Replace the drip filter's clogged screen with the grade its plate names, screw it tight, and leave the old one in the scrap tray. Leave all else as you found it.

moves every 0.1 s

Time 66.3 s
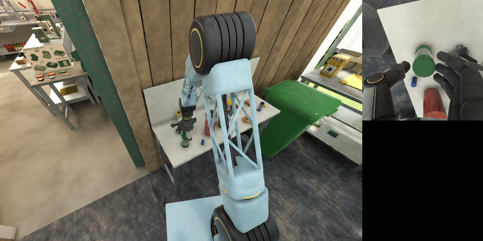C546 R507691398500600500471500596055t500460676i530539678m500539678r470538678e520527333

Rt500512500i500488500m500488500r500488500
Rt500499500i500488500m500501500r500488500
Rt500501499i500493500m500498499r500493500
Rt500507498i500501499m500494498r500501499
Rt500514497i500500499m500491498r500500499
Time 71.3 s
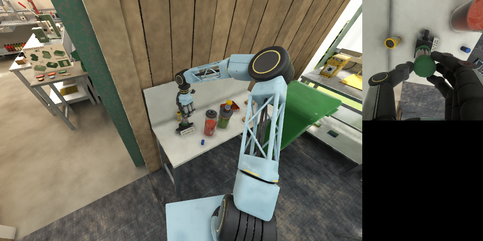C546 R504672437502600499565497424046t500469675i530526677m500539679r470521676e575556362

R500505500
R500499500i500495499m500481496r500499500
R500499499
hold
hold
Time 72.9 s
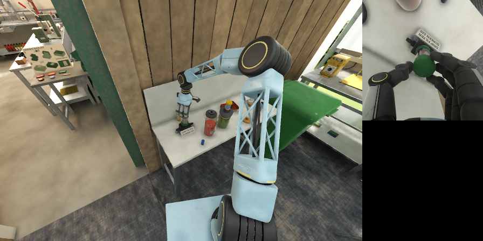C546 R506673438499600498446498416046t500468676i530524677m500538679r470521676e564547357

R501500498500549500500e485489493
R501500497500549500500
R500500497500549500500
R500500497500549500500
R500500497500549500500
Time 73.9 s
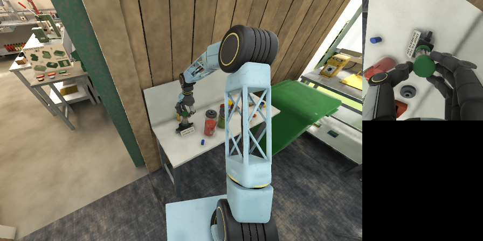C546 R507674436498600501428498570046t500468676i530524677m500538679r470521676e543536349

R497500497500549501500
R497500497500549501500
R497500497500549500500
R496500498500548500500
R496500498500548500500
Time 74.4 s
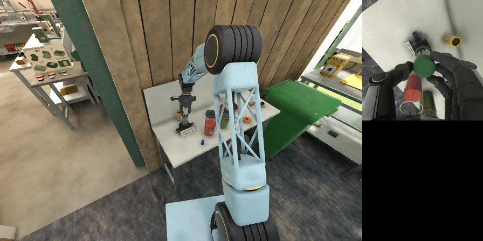C546 R506674435499600502508498600046t500468676i530524677m500538679r470521676e532534346

R496500499500549500500
R496500499500549500500
R496500500500549500500e479502496
R496500500500549500500e479503497
R497500501500549500500
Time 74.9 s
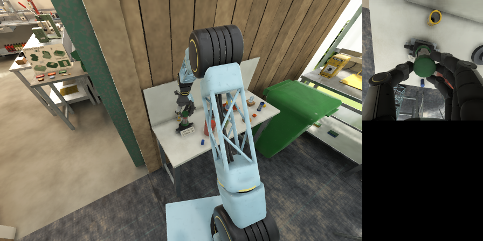C546 R505674435501600502583498556046t500469676i530525677m500539679r470521676e520535343

R497500501500549500500
R497499501500549500500
R498499501500549500500
R498499501500549500500
R499499501501550500500
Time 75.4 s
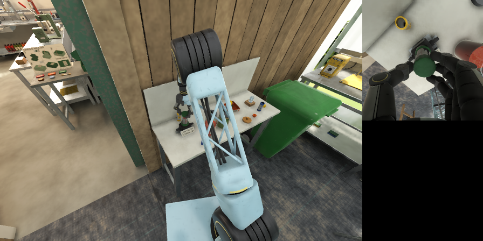C546 R504674436502600500596498471046t500469676i530525677m500539679r470521676e509538342

R499499501501551500500
R499499501500551500500
R500500501500548500500t500509498i500497499m500488498
R500499500500541500500t500502500i500499500m500497500
R500499500500530500500t500499500i500501500m500501500r500501500
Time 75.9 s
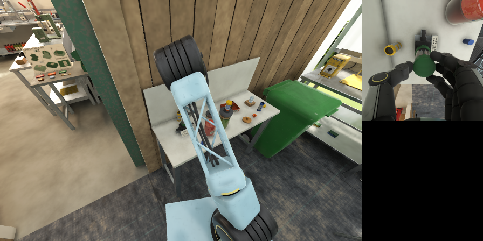C546 R505674437502600498544498410048t500467676i530525677m500539679r470521676e498542341

R499500500500515500500
R499500499500505500500t500500499i500502500m500501500r500502500
Rt500499500m500501500r500502500
Rt500497500i500505500m500504500r500504500
Rt500492500i500513500m500506499r500511501
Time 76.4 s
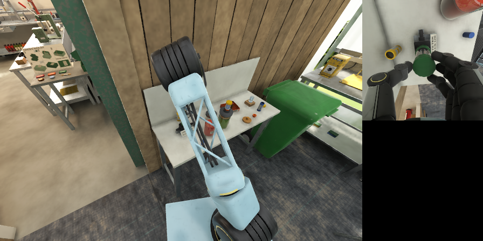C546 R505674437501600498536498407054t500465676i530529678m500542679r470524676e497543341

R500499499500492500500t500490499i500517500m500506499r500515501
R502499498501480501500t500494499i500510500m500503499r500513501
R503499498501468502500t500497500m500500499r500508501
R503499498501458502500i500499501m500498500r500504501
R501499499500453501500m500498500
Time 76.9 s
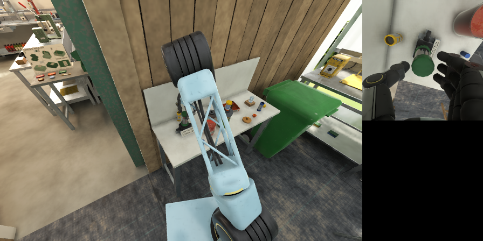C546 R505674436500600500578500438064t500457676i530541678m500545678r470539678e503539341

R500500500500452500500i500499500m500497500
R500500500500452500500m500497500
R501500500500451500500t500501500m500497500
R501499500500451500500m500497500
R500499500500451500500
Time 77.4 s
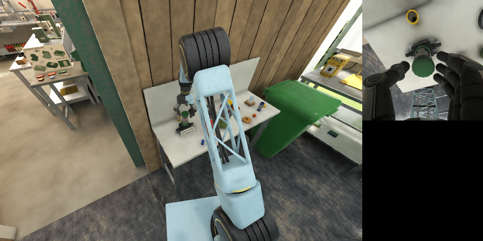C546 R505674436500600500598500522060t500458676i530540678m500541678r470539678e514537343

R500500500500450500500
R500500500499450500500
R501500500499450500500
R500500500499450501500e525499506
R500500499500450501500
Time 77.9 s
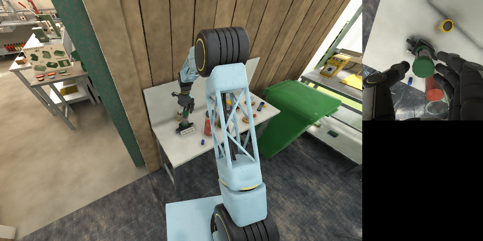C546 R505674436500600500541500591059t500458676i530540678m500541678r470539678e525536346

R501500500500451500500
R500500499500450500500
R499500500499450500500
R501500500499450500500
R500500500500450500500
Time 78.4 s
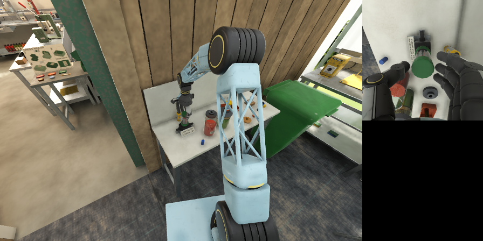C546 R505674436501600500452501588059t500458676i530540678m500541678r470539678e535536348

R500500500500450500500
R500500500500451500500
R500500500500452500500
R500500500500452500500
R501500500499452500500
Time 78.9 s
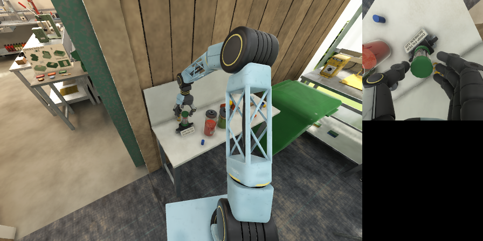C546 R505674436501600501401501517059t500458676i530540678m500541678r470539678e546538351

R501501500499452500500
R500501500500452500500e525508506
R500500499500452500500
R500500500500452500500
R500500500499452500500
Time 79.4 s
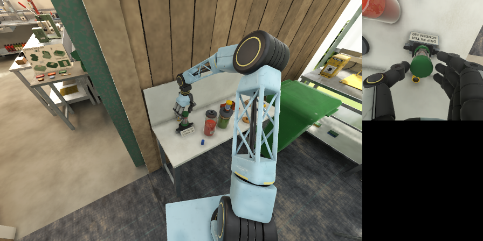C546 R505674436501600501425501434059t500458676i530540678m500541678r470539678e557542354

R500500500499452500500
R500500500500453501500
R500500500500453501500
R500500500500452500500
R500501501500452500500
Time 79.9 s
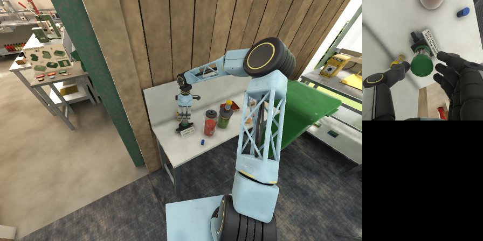C546 R505674436500600500503500400059t500458676i530540678m500541678r470539678e568548357

R499501501500452500500
R498500501500455500500t500503500i500498500m500497500r500497500
R497500501500462500500t500506500i500494500m500494500r500493500
R498500501500473500500t500509500i500491500m500491500r500490500
R499500501500487500500t500511500i500489500m500500501r500489500
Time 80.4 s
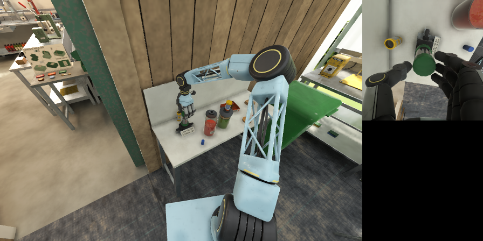C546 R504674437500600500564500423051t500464676i530533678m500538678r470532678e576554361

Rt500512500i500489500m500501500r500489500
Rt500512500i500489500r500495500
R500500500500505500500t500499500i500501500r500494500
R501501500500515500500t500505498i500497499m500495499r500498499
R501501501500528500500t500511496i500494498m500492499r500496499e493494497
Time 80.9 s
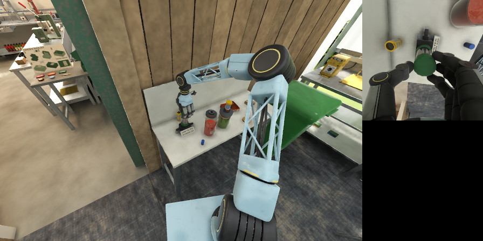C546 R504674437500600500553500415047t500469676i530529678m500540678r470522678e575554361

R502501501500539500500t500518494i500491497m500490498r500494497
R502501501500546500500r500495498
R503500500500548500500
R503500499500548500500
R503500498500548500500
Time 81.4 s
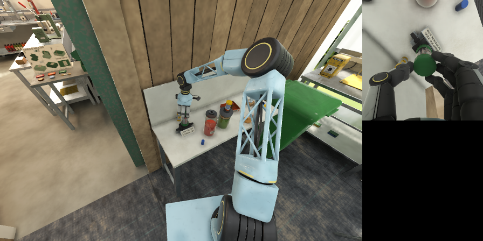C546 R505674438500600500473500404046t500470676i530528678m500539678r470517676e567548358

R503500497500549500500i500492498
R503500497500549500500
R502500496500548500500
R502500495500548499500
R501501495499549500500
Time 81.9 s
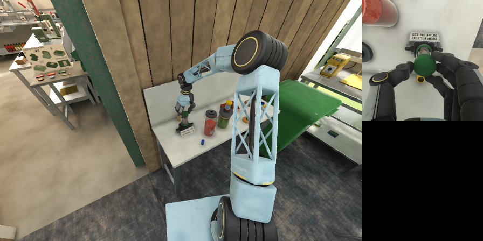C546 R506674438500600501408500460046t500470676i530528678m500539678r470517676e556542354

R501501494499549500500
R500500494500548500500
R499500494500548499500
R498500494500548500500e481494494
R497500494500548500500e482494494
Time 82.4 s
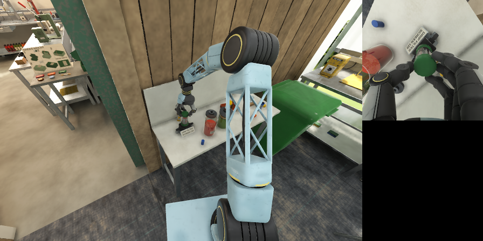C546 R507674437500600501411500546046t500470676i530528678m500539678r470517676e546538350

R496500494499548500500
R495500495499548500500
R495500495500548500500
R494500496500548500500
R494500497500548500500
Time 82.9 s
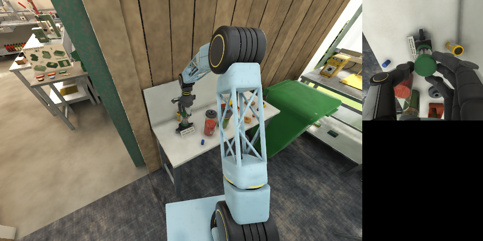C546 R507674435500600500479500598046t500470676i530528678m500540678r470517676e535536348

R494500498500548500500
R494500498500548500500
R494500499500548500500
R494500500500548500500
R494500501500549500500
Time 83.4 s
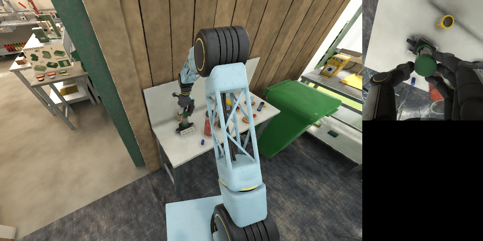C546 R505675435500600500563500578046t500471676i530529678m500540678r470517676e524535345

R495500502500550500500
R495500503500550500500
R496500503501550500500
R497500503501550500500
R498499503500550501500
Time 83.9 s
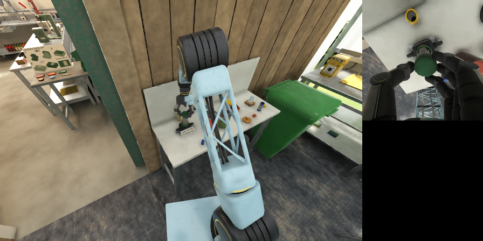C546 R504675436500600500600500498046t500471676i530529678m500541678r470517676e512537343

R499499503500550501500
R500500503500550500500
R501499503500550500500
R501499502500550500500t500513496
R502499501501544500500t500506498i500496499m500495499
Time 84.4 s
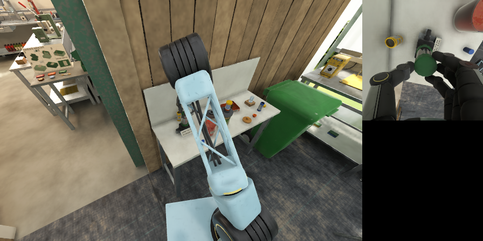C546 R504675437500600500559500419046t500471676i530529678m500540678r470517676e501541341

R502499500501535500500t500501500i500501500m500501500e488503497
R502499500500522500500t500500499r500501500
R501499499500509500500t500500499m500502500
Rt500500499i500502500r500502500
Rt500499500i500503500m500503500r500503500
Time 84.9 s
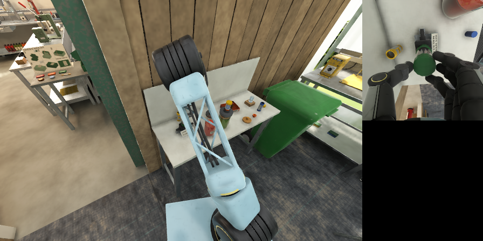C546 R504675437500600500536500407052t500467676i530531678m500542678r470519676e498542341

Rt500495500i500506500m500506500r500508501
R501500500500497500500t500490500i500508500m500508500r500516502
R501500499500487500500t500489500i500507500r500518502
R502500498500475500500t500494500m500503500
R502499498500463500500t500498500m500501500
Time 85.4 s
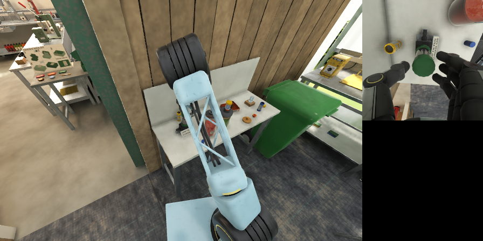C546 R505675437500600500558500419069t500457676i530539678m500550678r470538678e500541341

R502499498500456500500m500498500r500503500
R501500498499452500500r500502500
R500500499499451500500m500497500
R500500500500450500500m500497500
R501500500500450500500m500497500
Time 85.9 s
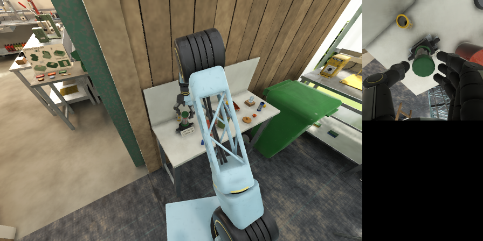C546 R505675436500600500600500495066t500457676i530540678m500547678r470540678e511538343

R500500500500450500500m500497500
R500499500500450500500m500497500
R500499500500450501500m500496500
R500500499499451501500
R501501500499451500500m500497500
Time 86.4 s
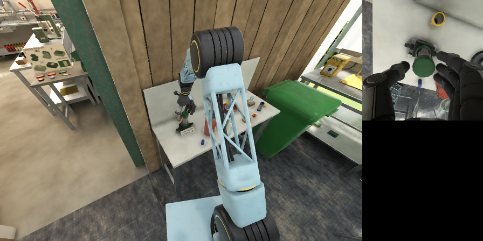C546 R505675436500600500565500576061t500457676i530540678m500542678r470540678e521536345

R500500500500450500500
R500500500500450500500m500498500
R500500500500450500500
R500500500500450500500
R500500500499450500500
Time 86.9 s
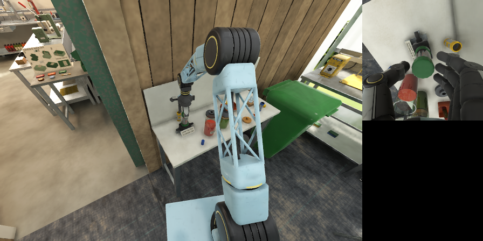C546 R505674436500600500478500598059t500457676i530540678m500540678r470540678e532536347

R500500499499450500500
R500501500500450500500e525503506
R500500500500450500500
R501499500500450500500
R500500500499450500500
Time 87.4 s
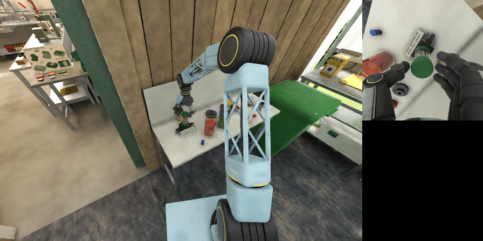C546 R505675436501600501409500541059t500457676i530540678m500540678r470540678e544538350

R500500499499451500500
R501500500500452501500
R500500500500452501500
R500500500500452500500
R500501500500452500500
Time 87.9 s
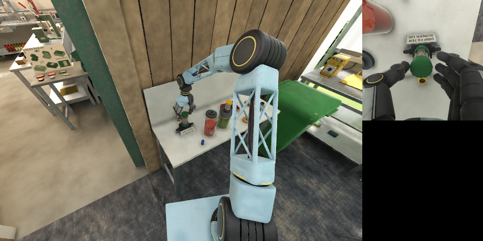C546 R505675436500600500411500455059t500457676i530540678m500540678r470540678e555541353

R500500500500452500500
R500500500500452500500
R500500500500452500500
R500500500500452500500
R500500499500453500500
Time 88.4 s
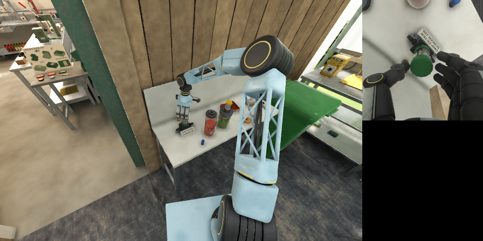C546 R505674436500600500478500402059t500457676i530540678m500540678r470540678e565546357

R499501500500453500500
R499501501500453500500
R499500502500454500500t500501500i500499500m500499500r500499500e520518509
R498500502500460500500t500505500i500495500m500495500r500496500
R497500502500468500500t500508500i500492500m500492500r500492500
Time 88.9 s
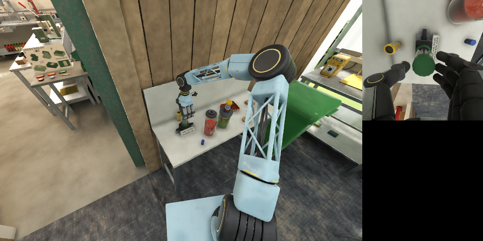C546 R504675437500600500555500417055t500460676i530537678m500538678r470538678e575554360

R498500501500480500500t500511500i500490500m500489500r500490500
Rt500512500i500489500m500500499r500489500
Rt500512500i500489500m500500499r500489500
Rt500502499i500500499m500495499r500501500
R500500501500501500500t500511496i500495498m500487498r500498499
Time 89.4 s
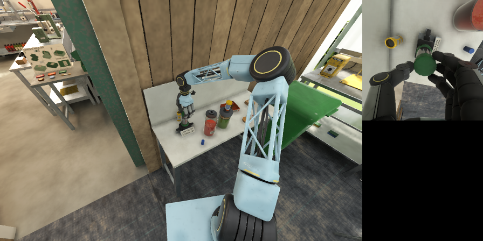C546 R504674437500600500565500424047t500469676i530530678m500540679r470527678e577556361

R500501501500510500500t500520492i500489496m500481496r500494497
R501500501500521500500t500523491i500487496m500481496r500491497
R501500501500534500500t500523491i500487496m500480496
R502500501500543500500t500525491i500485496m500478496r500494499
R503500500500548500500m500477495
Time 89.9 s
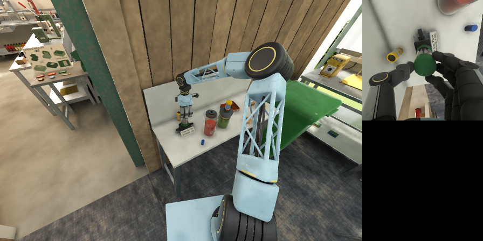C546 R504675438500600500517500401045t500470675i530528678m500539679r470517675e571552360

R503500500500549500500m500478495
R504500499500549500500
R504500498500549500500
R504500497500549499500e482488492
R503500496500549499500e482488492
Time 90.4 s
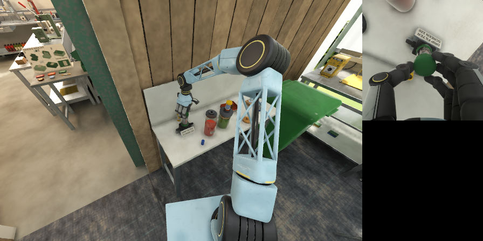C546 R506675438500600500434500425045t500470675i530528678m500539678r470515674e562545356

R503501495500549500500
R502501494500549500500
R502501494500549499500
R501501493499549499500
R500500493499549500500
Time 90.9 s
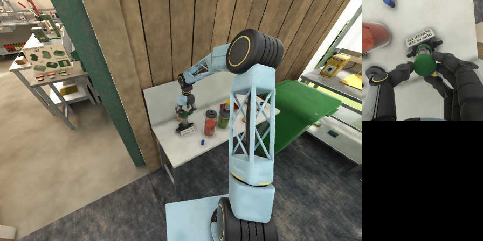C546 R507675437500600500400500504045t500470675i530528678m500539678r470515674e551540353

R499501493500549500500
R498500492500549500500
R497500493499549500500
R496501493499549500500
R495500493499548500500
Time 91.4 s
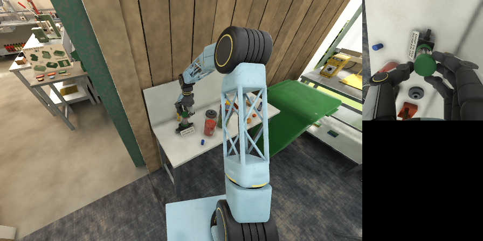C546 R507675436500600500440500580045t500471675i530528678m500539679r470515675e540537349

R494500494500548500500
R493500495500549500500
R493500496500549500500
R493500497499548500500
R493500498499548500500
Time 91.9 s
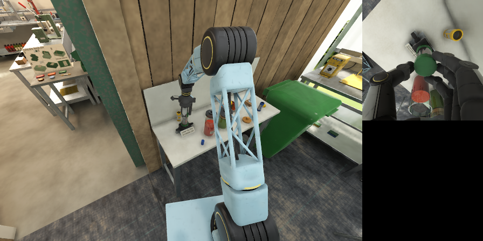C546 R506675435500600500524500597045t500471675i530529678m500539679r470515675e529535346

R492500499500549500500e481501497
R493500500500549500500e481501496
R493500501500549501500
R494500502500548501500
R494500502500547500500
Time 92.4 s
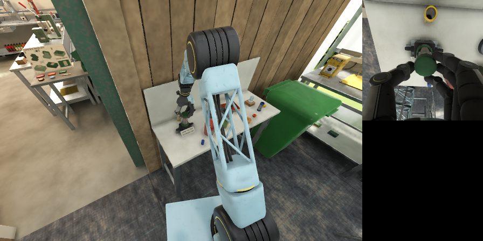C546 R505675435500600500590500543045t500471675i530529678m500540679r470515675e519536344

R495500503500541500500
R496500503500534500500
R497500502500527501500
R498500502501522501500
R498500502501520501500
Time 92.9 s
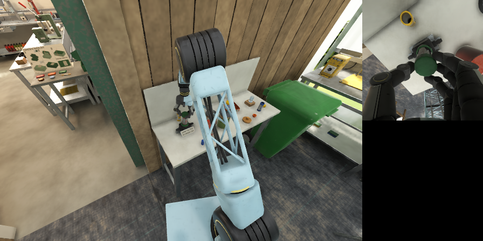C546 R504675436500600500600500490045t500472675i530529678m500540679r470515675e511538343

R498500502500519500500
R499500502500519500500
R499500502500520501500
R499500502500520501500
R500500502500518500500
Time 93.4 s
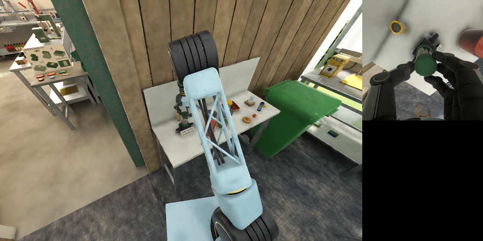C546 R504676436500600499591500458045t500472675i530529678m500540679r470515675e507539343

R500500501501514500500
R500500499500498500500t500523491i500485495m500475495
hold
R500500499
hold
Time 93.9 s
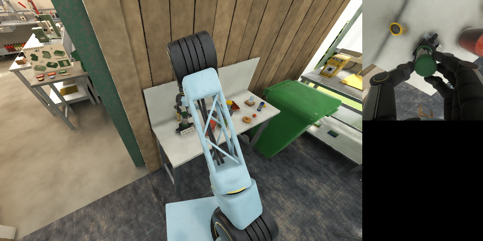C546 R504676436501600500591499458045t500472675i530528678m500541679r470515675e506539343

hold
R500500500500505500500
R500500500500509500500
R500500500500509500500
R500500500500508500500
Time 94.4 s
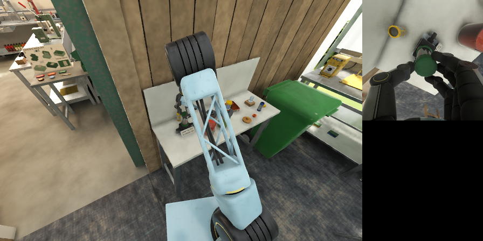C546 R504676437501600499586499450045t500472675i530527678m500541679r470517675e505540343

R500500499500507500500
Ri500487496m500474494r500497498
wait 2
Rt500512496i500494498m500487498r500498500
Rt500501500i500499500m500499500r500500501
Rt500499500i500501500m500501500r500501500
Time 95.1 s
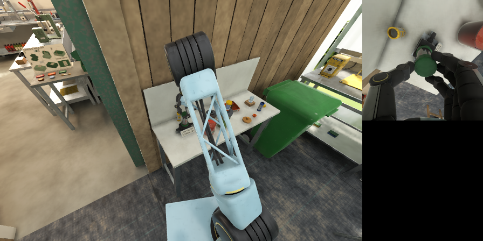C546 R504675437501600500585499447048t500470676i530527678m500542679r470517675e504540342

Rr500501500
Rt500500499i500502500m500501500r500501500
Rt500499500r500502500
Rt500495500i500507500m500504500r500506501
Rt500489500i500514500m500508499r500518502
